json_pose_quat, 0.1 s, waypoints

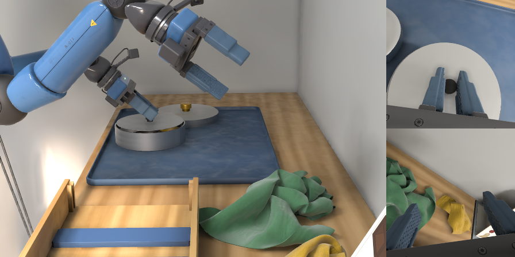R 627 -397 281, 78 -26 -57, 29 -66 69, 94. L 469 131 80, 75 -1 -67, -1 -100 0, 21. Camera 546 -1460 491, 2 96 -27, 100 -2 -2
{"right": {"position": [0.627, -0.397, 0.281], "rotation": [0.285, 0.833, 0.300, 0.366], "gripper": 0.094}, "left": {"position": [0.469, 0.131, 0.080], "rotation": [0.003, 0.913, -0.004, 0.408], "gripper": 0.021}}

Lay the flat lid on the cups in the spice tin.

{"right": {"position": [0.627, -0.397, 0.282], "rotation": [0.281, 0.835, 0.300, 0.367]}, "left": {"position": [0.469, 0.131, 0.074], "rotation": [0.005, 0.913, -0.012, 0.409], "gripper": 0.000}}
